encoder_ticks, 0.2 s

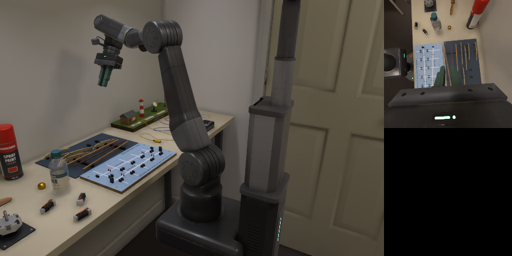R joints 17 32 47 28 107 82, 577 -111 326, 1 47 -88, 100 -3 0, 13. Torso joints 419. Base. Camera -333 798 617, 44 -82 -37, -88 -48 1
2240,2410,2578,2371,3269,2980,13,419,0,0,2048

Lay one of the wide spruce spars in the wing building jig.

2240,2409,2570,2372,3276,2984,13,393,0,0,2048
